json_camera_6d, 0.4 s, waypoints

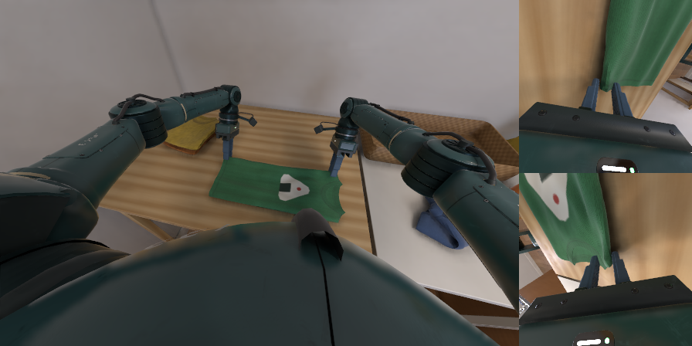R 259 -6 610, -12 90 42, 18 -40 90, 24. L -121 -69 659, -11 90 42, -18 40 -90, 24. Base. Head 14 53. Camera 1275, 0 -61 -79
{"right": {"position": [0.259, -0.006, 0.610], "rotation": [-0.976, -0.186, 0.111, 0.178, -0.396, 0.901], "gripper": 0.024}, "left": {"position": [-0.121, -0.069, 0.659], "rotation": [0.977, 0.174, -0.122, -0.183, 0.397, -0.899], "gripper": 0.024}, "base": [0.000, 0.000, 0.000], "head": [0.248, 0.919]}

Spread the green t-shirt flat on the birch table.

{"right": {"position": [0.261, -0.024, 0.597], "rotation": [-0.975, -0.189, 0.115, 0.197, -0.501, 0.843], "gripper": 0.027}, "left": {"position": [-0.118, -0.088, 0.647], "rotation": [0.979, 0.167, -0.117, -0.187, 0.507, -0.841], "gripper": 0.026}, "base": [0.000, 0.000, 0.000], "head": [0.248, 0.918]}
